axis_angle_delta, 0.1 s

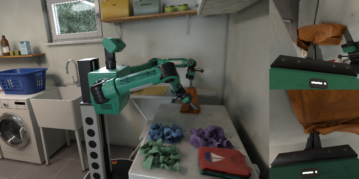R 637 129 34, 67 1 -75, -1 100 1, 3. L 615 382 129, -2 -37 -93, -4 -93 37, 4. Base. Camera 531 -1210 551, -24 93 -26, 97 24 -6

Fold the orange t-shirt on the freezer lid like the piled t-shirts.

right position: 0.0 -0.1 0.0; rotation: -0.65 -0.76 0.00 0.5; gripper: 1.8
left position: 0.0 0.0 0.0; rotation: -0.91 0.16 0.38 0.1; gripper: 0.3
base: 0.0 0.0 0.0
